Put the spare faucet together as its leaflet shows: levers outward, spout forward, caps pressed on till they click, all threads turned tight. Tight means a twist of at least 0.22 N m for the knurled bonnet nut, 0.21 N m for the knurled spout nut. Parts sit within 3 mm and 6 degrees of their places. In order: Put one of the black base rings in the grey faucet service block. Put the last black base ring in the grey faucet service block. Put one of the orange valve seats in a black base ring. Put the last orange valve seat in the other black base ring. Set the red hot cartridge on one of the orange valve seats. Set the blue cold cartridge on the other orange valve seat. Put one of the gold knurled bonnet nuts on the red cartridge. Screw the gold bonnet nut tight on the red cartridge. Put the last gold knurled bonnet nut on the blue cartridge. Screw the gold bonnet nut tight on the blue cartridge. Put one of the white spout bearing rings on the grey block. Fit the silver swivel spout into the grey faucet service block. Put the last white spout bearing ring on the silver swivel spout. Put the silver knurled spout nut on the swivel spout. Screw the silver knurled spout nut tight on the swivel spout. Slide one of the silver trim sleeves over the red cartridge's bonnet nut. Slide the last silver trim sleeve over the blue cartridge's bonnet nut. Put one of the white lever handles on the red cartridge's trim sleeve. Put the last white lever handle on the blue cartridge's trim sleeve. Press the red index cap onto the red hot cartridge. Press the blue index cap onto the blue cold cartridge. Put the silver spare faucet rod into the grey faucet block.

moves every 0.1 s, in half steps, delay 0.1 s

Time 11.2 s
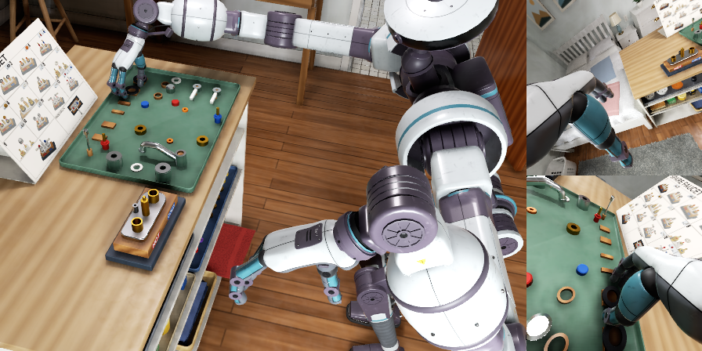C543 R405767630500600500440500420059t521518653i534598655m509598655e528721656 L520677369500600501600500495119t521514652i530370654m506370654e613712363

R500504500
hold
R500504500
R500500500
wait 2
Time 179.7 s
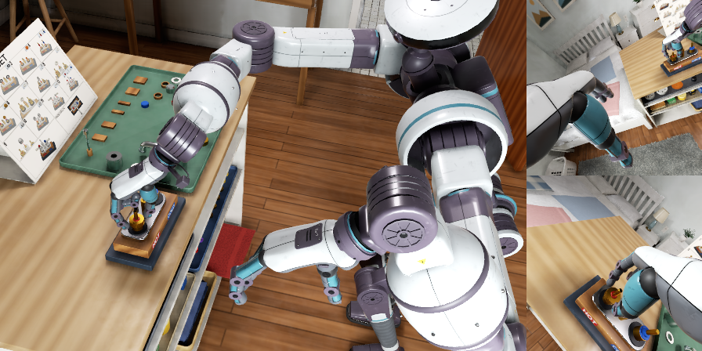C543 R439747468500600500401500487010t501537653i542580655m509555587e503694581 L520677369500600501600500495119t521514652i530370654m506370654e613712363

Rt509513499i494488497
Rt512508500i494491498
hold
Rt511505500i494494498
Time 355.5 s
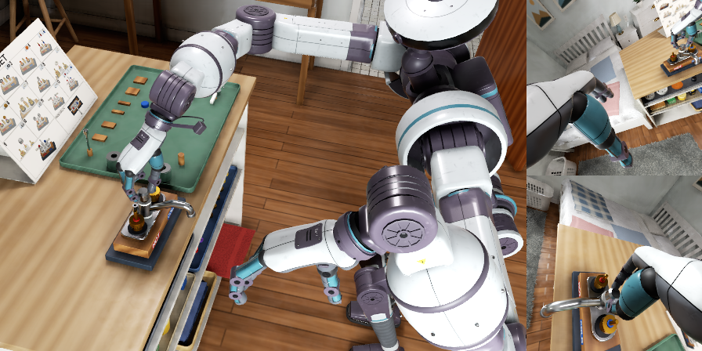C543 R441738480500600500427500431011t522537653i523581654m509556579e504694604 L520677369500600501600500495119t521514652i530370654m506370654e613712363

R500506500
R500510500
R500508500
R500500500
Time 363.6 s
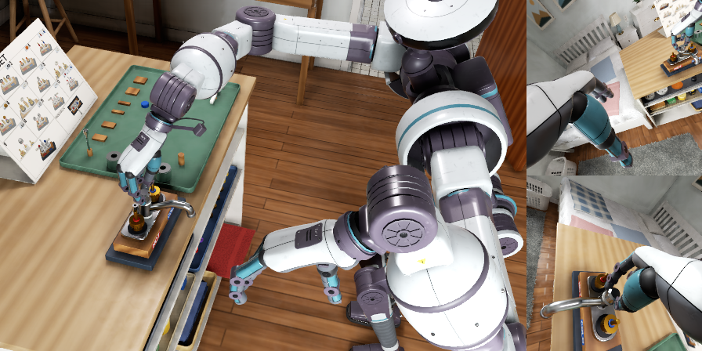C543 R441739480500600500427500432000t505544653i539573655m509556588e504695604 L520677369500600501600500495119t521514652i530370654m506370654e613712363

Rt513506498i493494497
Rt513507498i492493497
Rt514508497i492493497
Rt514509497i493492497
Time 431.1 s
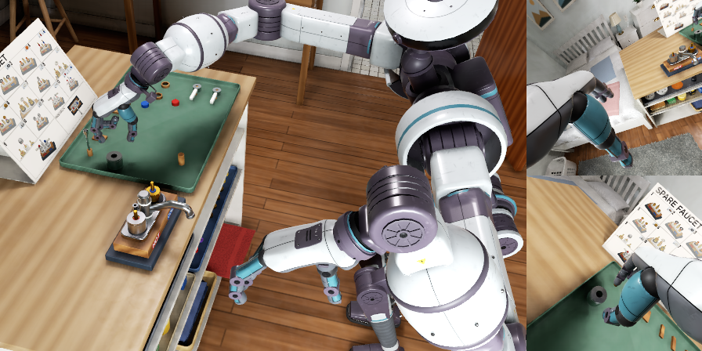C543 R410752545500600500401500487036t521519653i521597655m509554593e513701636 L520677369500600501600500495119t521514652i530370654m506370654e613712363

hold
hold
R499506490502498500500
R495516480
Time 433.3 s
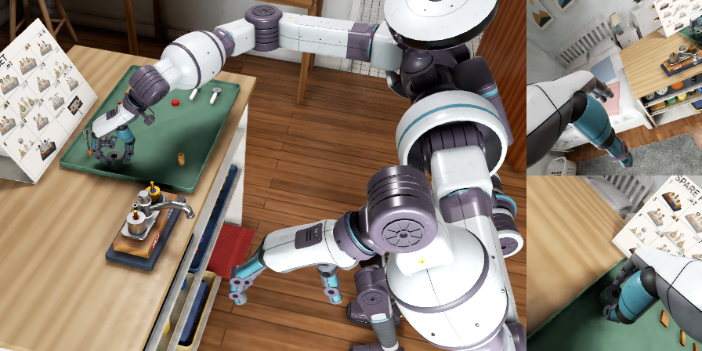C543 R409764540500600501401500486025t521525653i523588655m509554593e512706630 L520677369500600501600500495119t521514652i530370654m506370654e613712363

Rt500502499i500497499
Rt501507499i501494499m500500498
Rt501511498i502490497m500499496
Rt501512498i502489498
Rt501513498i502488497m500500496
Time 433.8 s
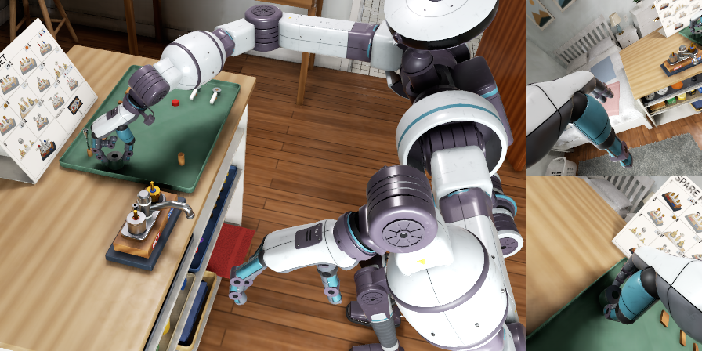C543 R409764540500600501401500486023t521526653i523586655m509554590e512706630 L520677369500600501600500495119t521514652i530370654m506370654e613712363

Rm500500496
Rm500500496
Rm500500496
hold
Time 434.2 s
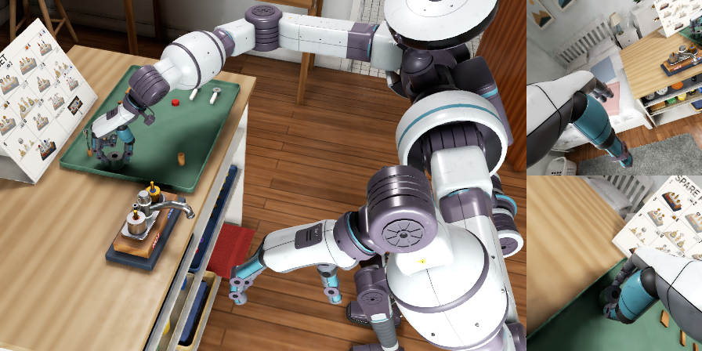C543 R409764540500600501401500486022t521527653i523585655m509554586e512706630 L520677369500600501600500495119t521514652i530370654m506370654e613712363

Rm500500496
hold
Rm500500497
R500494500m500501498
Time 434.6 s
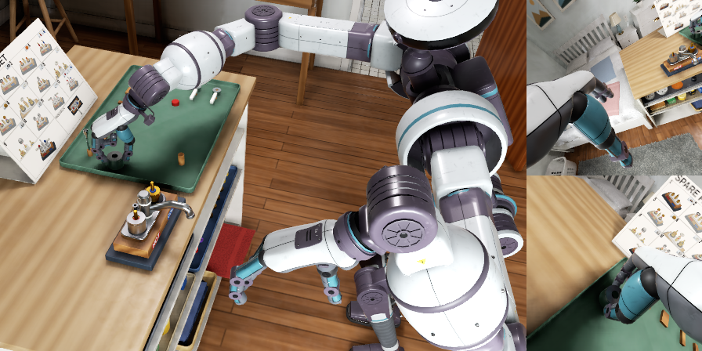C543 R409764540500600501401500486022t521527653i523585655m509554581e512706630 L520677369500600501600500495119t521514652i530370654m506370654e613712363

R500484500
R502466498m500502498
R506450494
R513436481e496466496
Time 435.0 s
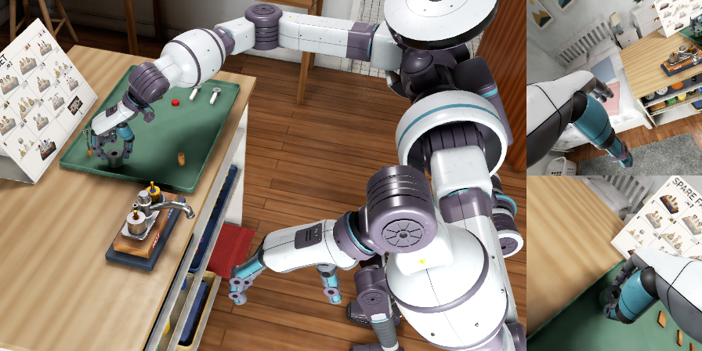C543 R409759539500600501401500486023t521527653i523585655m509555579e511704630 L520677369500600501600500495119t521514652i530370654m506370654e613712363

R524428466e493458487
R538428448e493460483
R549436435e492466477
R553446427e490470471
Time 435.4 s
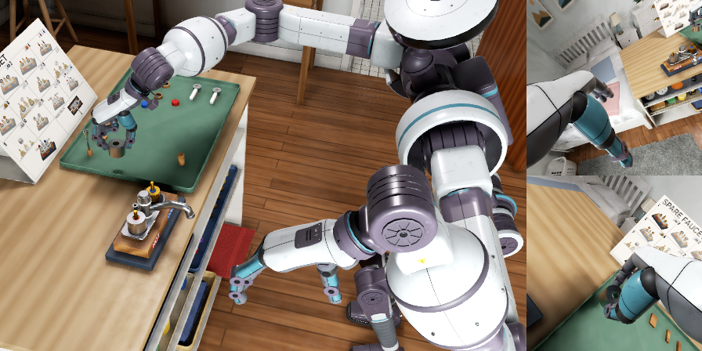C543 R415744531499600500401500486023t521527653i523585654m509556579e510696627 L520677369500600501600500495119t521514652i530370654m506370654e613712363

R555452426e488472465
R559460422e489476461
R562466420e489478457
R562474418e489482455
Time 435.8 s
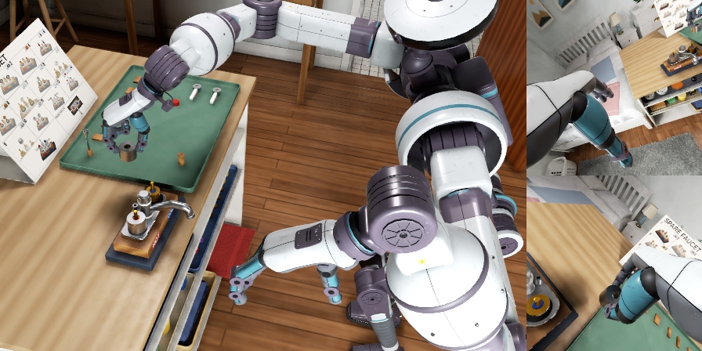C543 R428734515499600500401499486023t521527653i523585654m509556579e508690619 L520677369500600501600500495119t521514652i530370654m506370654e613711363

R560480420e489484453
R555486426500500498500e489484449
R547486435
R535500454
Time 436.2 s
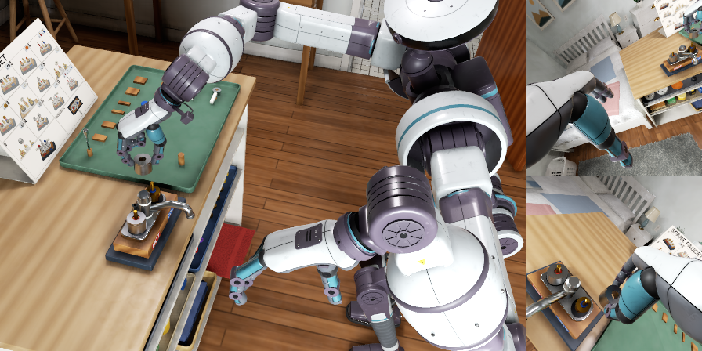C543 R440730498500600500401500486023t521527653i523585654m509556579e505687609 L520677369500600501600500495119t521514652i530370654m506370654e613711363

R520514473
R507516488
R502508496498500500500
hold
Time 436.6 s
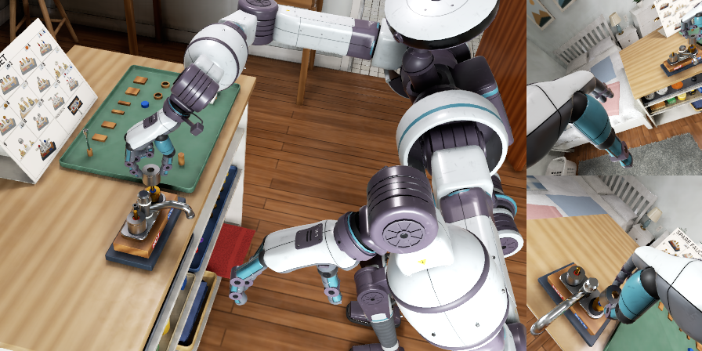C543 R444732493500600500401500486023t521527653i523585654m509556579e505689607 L520677369500600501600500495119t521514652i530370654m506370654e613712363

hold
R500500500
hold
R498502500
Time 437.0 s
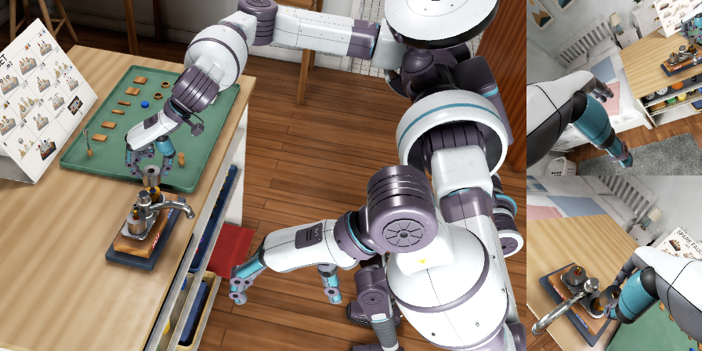C543 R444732493500600500401500486023t521527653i523585654m509556579e505689607 L520677369500600501600500495119t521514652i530370654m506370654e613712363

R500506500
R500508500
R500510500
R500512500
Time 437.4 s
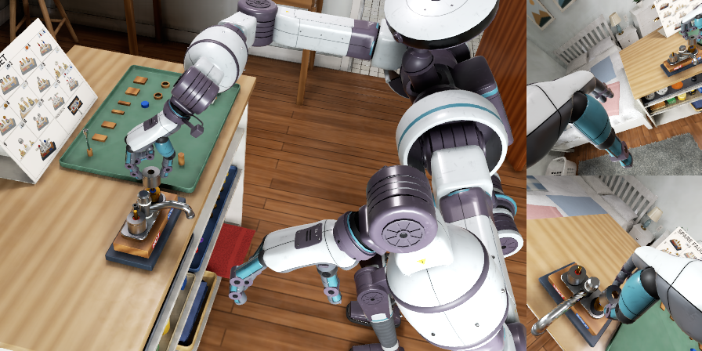C543 R444734493500600500401500486023t521527653i523585654m509556579e505690607 L520677369500600501600500495119t521514652i530370654m506370654e613712363

R500512500
R500512500
R500512500
R500512500
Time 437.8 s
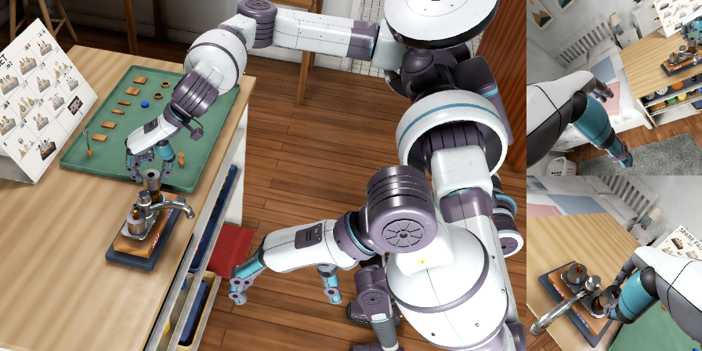C543 R444736493500600500401500486023t521527653i523585654m509556579e505691607 L520677369500600501600500495119t521514652i530370654m506370654e613712363

R500510500
R500510500e500498502
R500510500
R500508500
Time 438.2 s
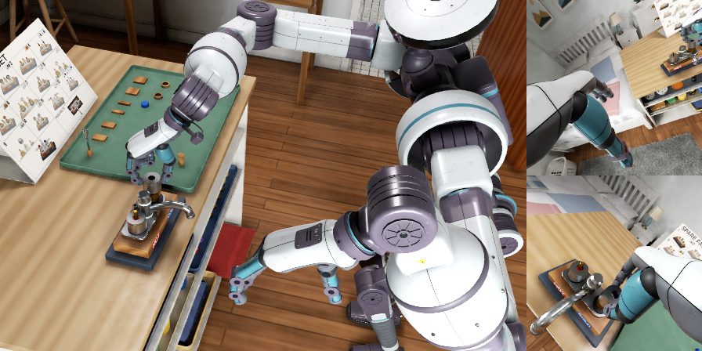C543 R444739493500600500401500486023t521527653i523585654m509556579e505692607 L520677369500600501600500495119t521514652i530370654m506370654e613712363

R500508500
R500506500
R500504500
R500504500t503513498i501489498
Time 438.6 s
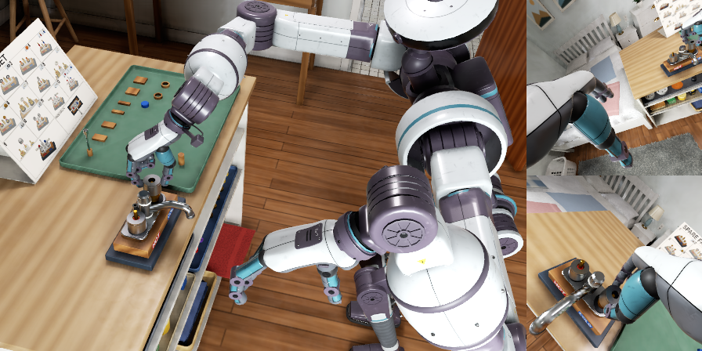C543 R444740493500600500401500486023t521527653i523585654m509556579e505693607 L520677369500600501600500495119t521514652i530370654m506370654e613712363

hold
R500502500
R500502500
R500504500t500512498
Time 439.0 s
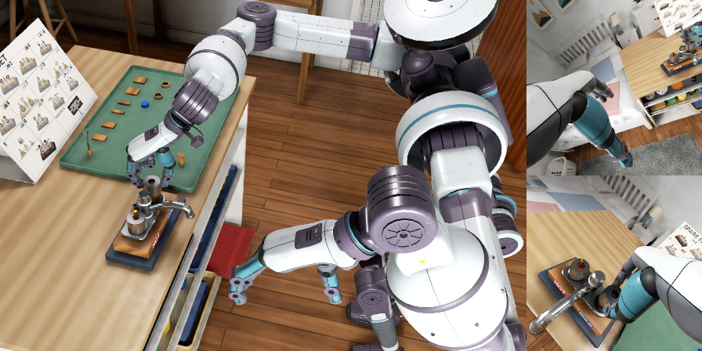C543 R444741493500600500401500486023t523527653i523586655m509556579e505693607 L520677369500600501600500495119t521514652i530370654m506370654e613712363

hold
R500504500
R500504500
R500508500
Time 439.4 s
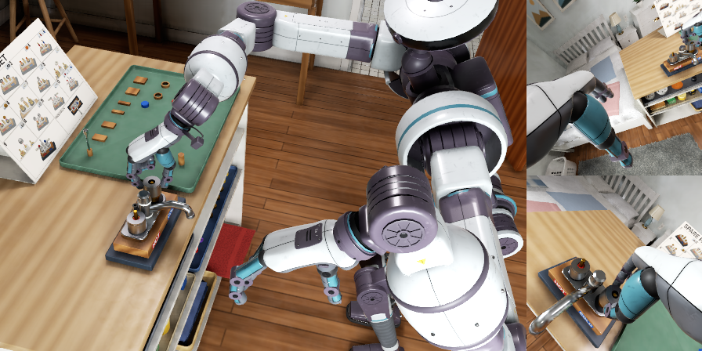C543 R444742492500600500401500486023t522527653i523586655m509556579e505694607 L520677369500600501600500495119t521514652i530370654m506370654e613712363

R500500500
hold
hold
hold
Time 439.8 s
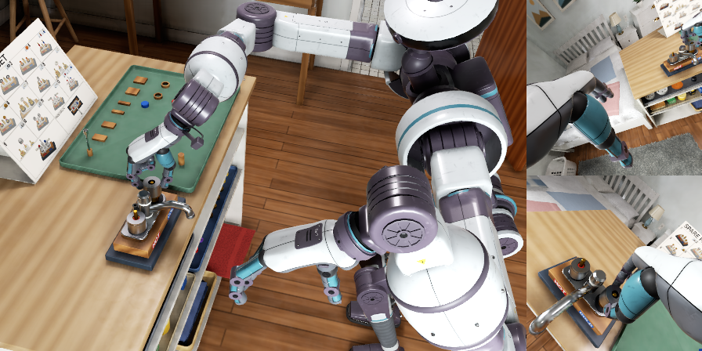C543 R444742493500600500401500486023t522527653i523586655m509556579e505694607 L520677369500600501600500495119t521514652i530370654m506370654e613712363

hold
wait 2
R500506502
R500510502
R500512502
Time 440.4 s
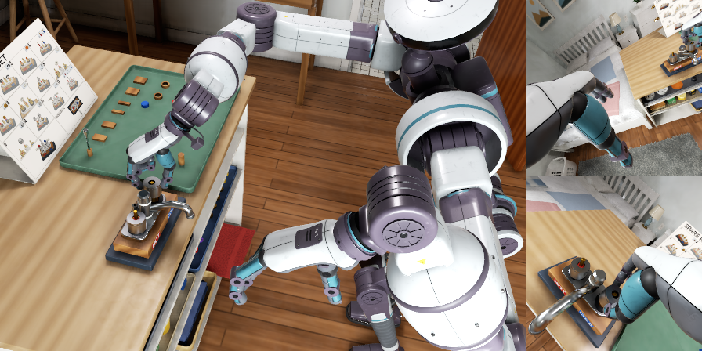C543 R444743493500600500401500486023t522527653i523586655m509556579e505694608 L520677369500600501600500495119t521514652i530370654m506370654e613712363

R500512500
R500512500
R500512500
R500512500
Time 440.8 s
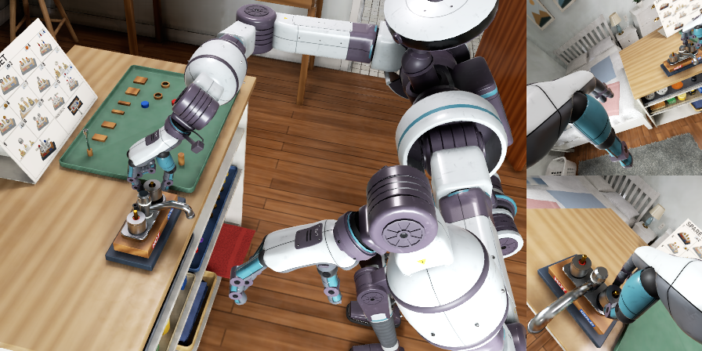C543 R444745493500600500401500486023t522527653i523586655m509556579e505696608 L520677369500600501600500495119t521514652i530370654m506370654e613712363

R500510500
R500508500
hold
R500504500
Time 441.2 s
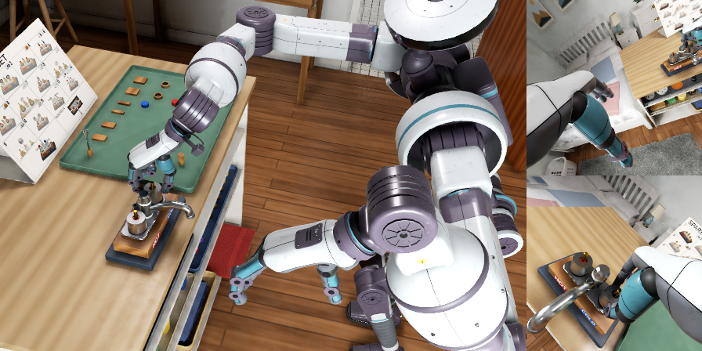C543 R444747493500600500401500486023t522527653i523586655m509556579e505697608 L520677369500600501600500495119t521514652i530370654m506370654e613712363

Rt500512498i502487498
R500504500
hold
R500504500
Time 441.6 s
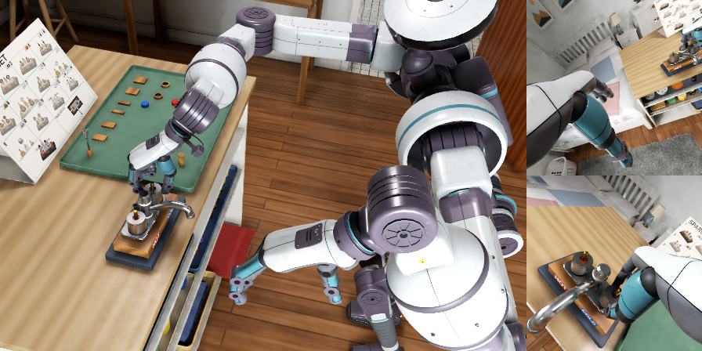C543 R444748493500600500401500486023t522527653i523586655m509556579e505697608 L520677369500600501600500495119t521514652i530370654m506370654e613712363

hold
R500506500
hold
R500500500
hold
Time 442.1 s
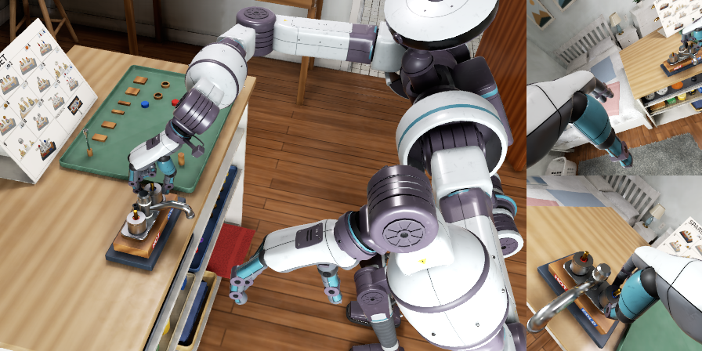C543 R444748493500600500401500486023t522527653i523586655m509556579e505698608 L520677369500600501600500495119t521514652i530370654m506370654e613712363

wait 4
Rt500511498i501489497
Rt500505499i500495499
Rt500499500i500501500
hold
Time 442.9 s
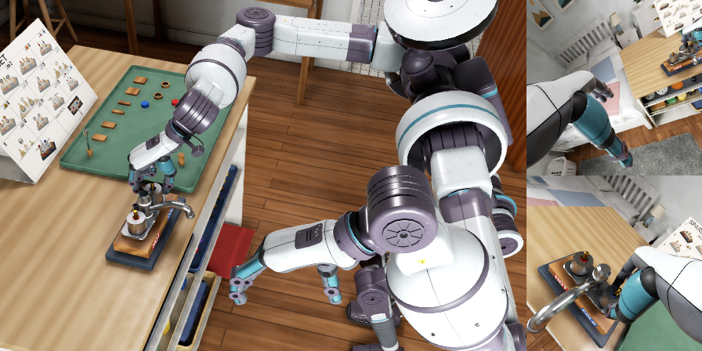C543 R444748493500600500401500486026t522525653i523587655m509556579e505698608 L520677369500600501600500495119t521514652i530370654m506370654e613712363

hold
Rt500499500i500501500
Rt500498500i500502500
Rt500494500i499507500m500499502
Rt500492500i499509500m500499507
Rt500494500
Rt500498500i499504499m500500507
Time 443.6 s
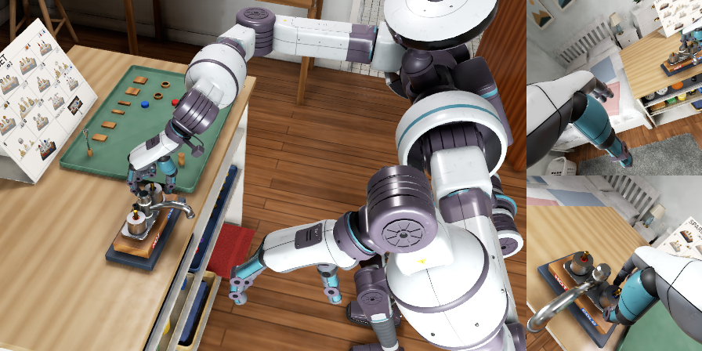C543 R444748493500600500401500486037t521518653i522596655m509555584e505698608 L520677369500600501600500495119t521514652i530370654m506370654e613712363

Rt500501500m499500507
Rm499500507
R500490500
R500476500
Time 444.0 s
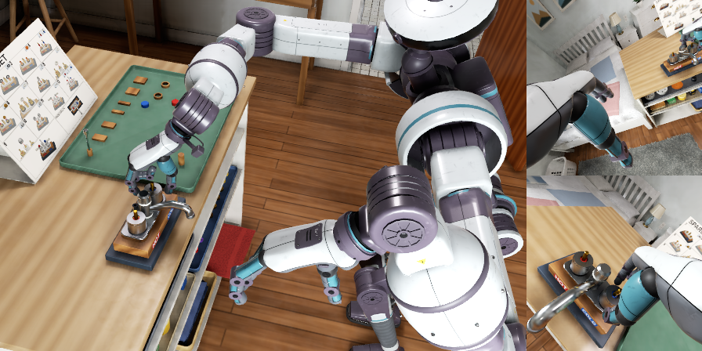C543 R444747493500600500401500486037t521519653i521597654m508555592e505697608 L520677369500600501600500495119t521514652i530370654m506370654e613712363

R500458500m500500501
R500444502i500499500
R502450528500502500500e504470522
R508470565500504500500e510480553
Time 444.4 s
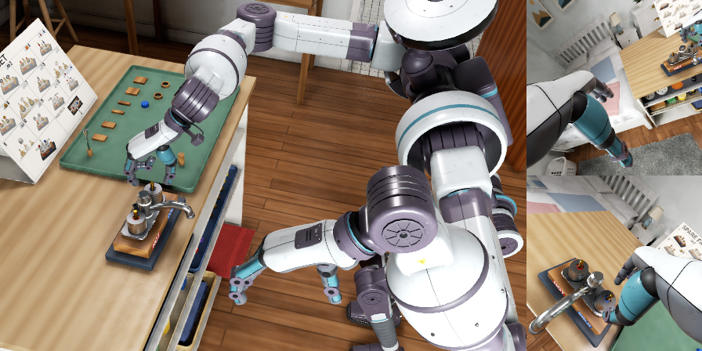C543 R444737495500600500401500486036t522519653i521597654m508555593e505692609 L520677369500600501600500495119t521514652i530370654m506370654e613712363

R510488593500506500500e518496581
R511498603500508498500e524504590
R511502605500508498500e528500588
R513504603502506498500e532502588
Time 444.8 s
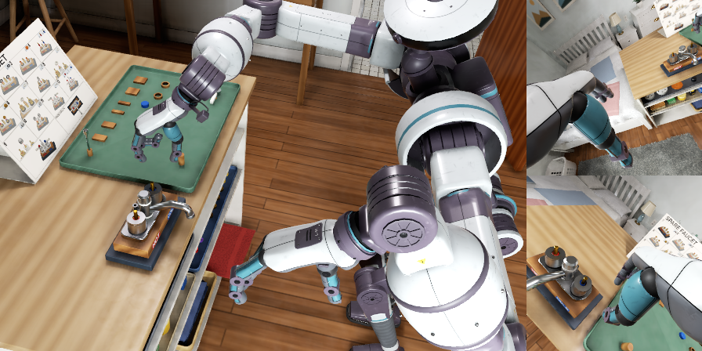C543 R447736516500600499400500492036t521519653i521597654m508555593e510692628 L520677370500600501600500495119t521514652i530370654m506370654e613712363

R513504603502506498500e536506589
R511504603500508498500e538504583
R511502603500508500500e542504583
R513504605500506500500e547506581
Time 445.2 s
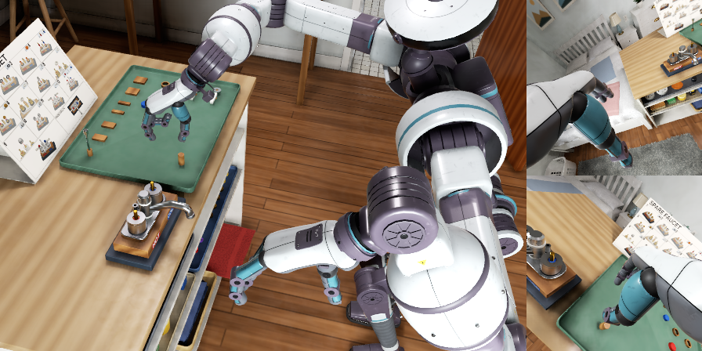C543 R449736538499600499400499497036t521519653i521597654m508554593e519693647 L520677369500600501600500495119t521514652i530370654m506370654e613712363

R513508605502506498500e549504578
R511504603500508498500e553500576
R511506603500508498500e555504572
R511508603500506498500e557504568
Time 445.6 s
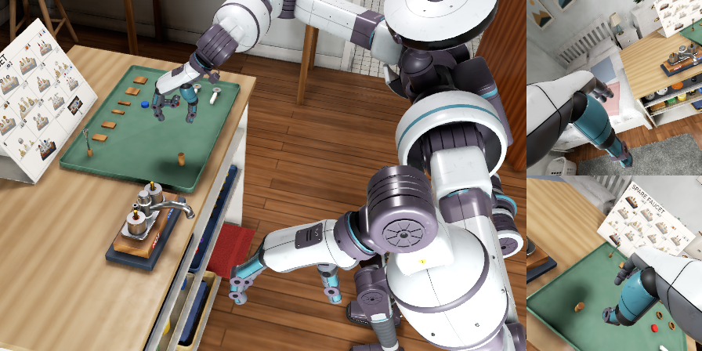C543 R452738560500600500400500502036t521519653i521597654m508554593e531694664 L520677369500600501600500495119t521514652i530370654m506370654e613712363

R511508603502506498500e560506566
R511510603502508500500e564508567
R511510603500508500500e566506563
R513508603500508500500e568504559
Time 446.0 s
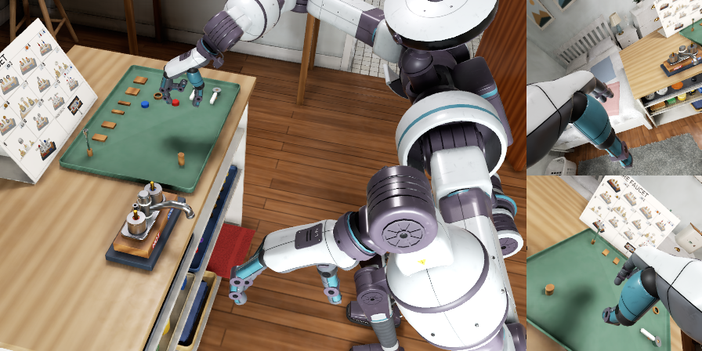C543 R455740583500600500400500507036t521519653i521597654m508554593e544696678 L520678369500600501600500495119t521514652i530370654m506370654e613712363

R511508603500506500500e570504555
R511512603500506498500e567504549
R511514603500508498500e569504547
R513516603500508500500e573506545
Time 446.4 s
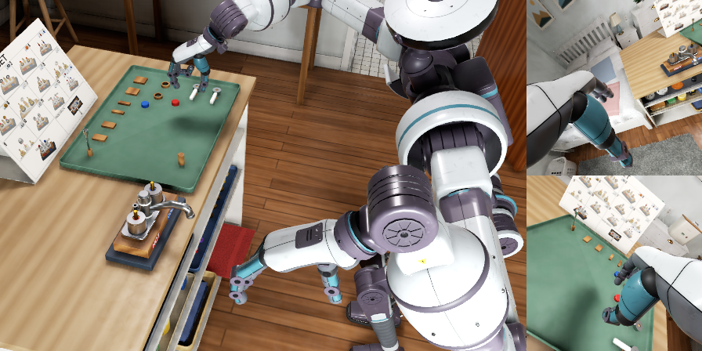C543 R457742605500600500401500512036t521519653i521597654m508554593e560697689 L520678369500600501600500495119t521514652i530370654m506370654e613712363

R511512603502506500500e571502541
R513520603502506500500e568504535
R511522599500508500500e564506530
R510524595500508500500e562504528
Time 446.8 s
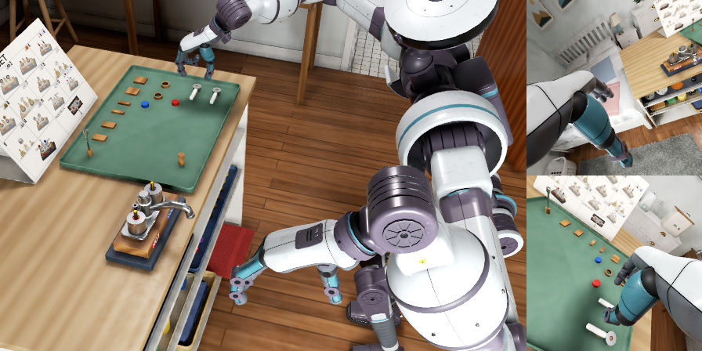C543 R460746627500600500402500517036t521519653i521597654m508554593e575697697 L520677369500600501600500495119t521514652i530370654m506370654e613712363

R510528583500506500500
R507528569500504500500
R505530546
R502530524500502500500
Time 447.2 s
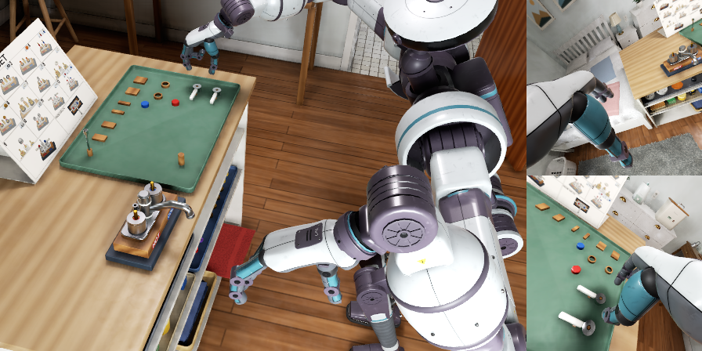C543 R462752642500600500402500520036t521519653i521597654m508554593e584699701 L520677370500600501600500495119t521514652i530370654m506370654e613712363

R501520508
R502510502
hold
R500500500
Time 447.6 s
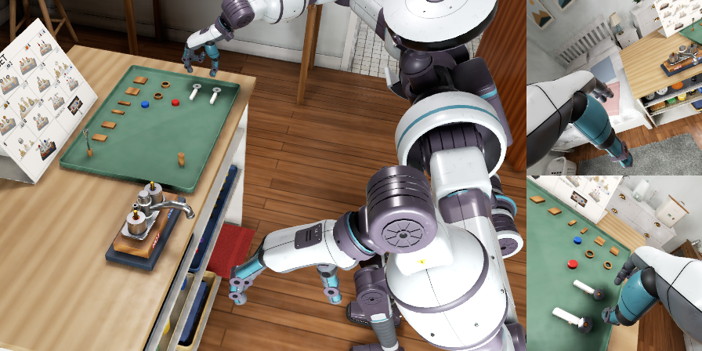C543 R462755643500600500402500521036t521519653i521597654m508554593e585700701 L520677369500600501600500495119t521514652i530370654m506370654e613712363

Rt500501500
Rt500504500i500496500
Rt500505500i501495500
Rt500505500
Rt500504500i501496500
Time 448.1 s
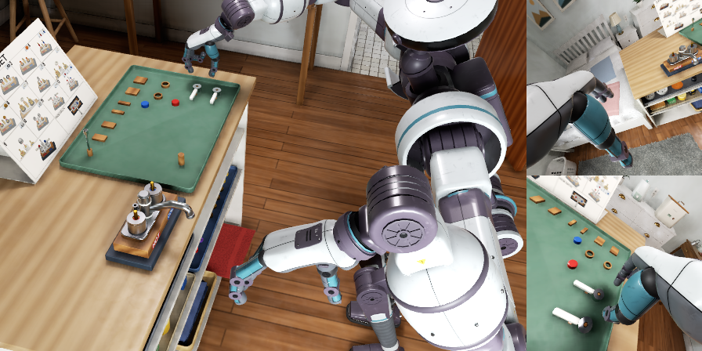C543 R462755643500600500402500521030t522523653i522593654m508554593e585700701 L520677369500600501600500495119t521514652i530370654m506370654e613712363

Rt500504500i500496500
Rt500502499i500498500
Rt500499500i500501500
Rt500501500i500499500
Rt500504500i500496500m500500499
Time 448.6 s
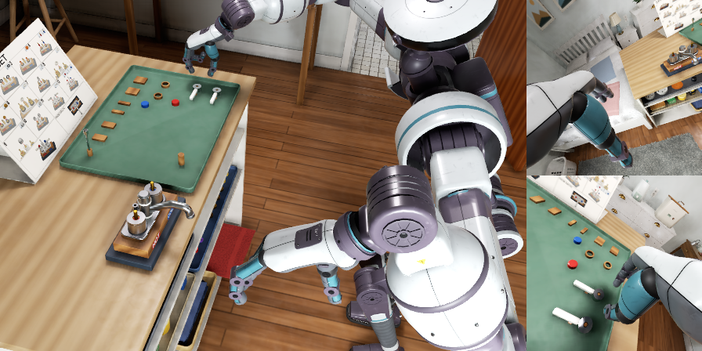C543 R462755643500600500402500521027t522526653i522591654m508555593e585700701 L520677369500600501600500495119t521514652i530370654m506370654e613712363

Rt500509499i500491499m500500496
Rt499500500i499500500m500500501
Rt500498500i500501500m500500502
R498506498
